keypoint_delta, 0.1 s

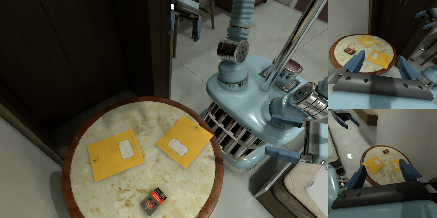R 71 395 620, -5 41 -91, -90 -41 -13, 94. L 293 464 256, -87 29 41, 42 -4 91, 94. Camera 1218, 0 81 59, 100 0 0

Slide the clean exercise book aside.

R501480499 L500481500501499500501499500
